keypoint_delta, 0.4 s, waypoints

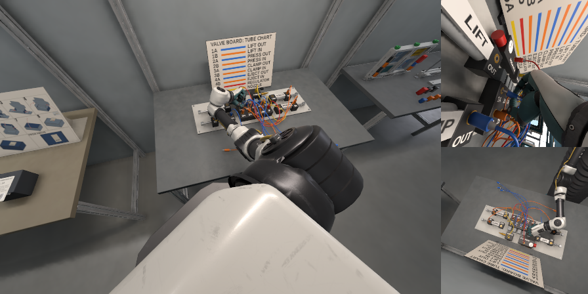R 141 623 643, 76 64 -8, 10 0 100, 3, tips 19 34 106, 19 58 108, 7 45 62, -11 43 56, -22 41 50. Base. Head -45 60. Camera 695, 0 87 50, 100 0 0

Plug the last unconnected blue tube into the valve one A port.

R489502501500500505499500496t500505498i501494497m500500500r500500500l500500501 B500500500
